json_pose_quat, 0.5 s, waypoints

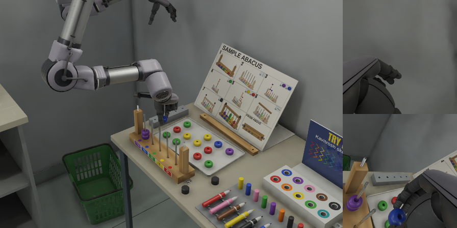R 218 -232 151, 0 -1 -100, 53 85 -1, 26, tips 15 26 124, 22 66 125, 5 67 125, -12 42 56, -27 39 52. L 425 338 290, 0 0 -100, -100 0 0, 96, tips 15 12 123, 26 -105 124, 5 -106 125, -16 -106 122, -40 -102 103. Base. Camera -230 -1516 1073, 29 78 -55, 93 -35 0
{"right": {"position": [0.218, -0.232, 0.151], "rotation": [0.002, 0.276, 0.961, -0.004], "gripper": 0.026, "thumb": [0.015, 0.026, 0.124], "index": [0.022, 0.066, 0.125], "middle": [0.005, 0.067, 0.125], "ring": [-0.012, 0.042, 0.056], "little": [-0.027, 0.039, 0.052]}, "left": {"position": [0.425, 0.338, 0.290], "rotation": [0.001, 0.707, -0.707, 0.000], "gripper": 0.096, "thumb": [0.015, 0.012, 0.123], "index": [0.026, -0.105, 0.124], "middle": [0.005, -0.106, 0.125], "ring": [-0.016, -0.106, 0.122], "little": [-0.040, -0.102, 0.103]}, "base": [0.000, 0.000, 0.000]}

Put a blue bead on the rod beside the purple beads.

{"right": {"position": [0.191, -0.218, 0.175], "rotation": [0.002, 0.299, 0.954, -0.004], "gripper": 0.012, "thumb": [0.016, 0.035, 0.122], "index": [0.021, 0.060, 0.123], "middle": [0.005, 0.063, 0.124], "little": [-0.027, 0.039, 0.051]}, "left": {"rotation": [0.000, 0.707, -0.707, 0.000]}}
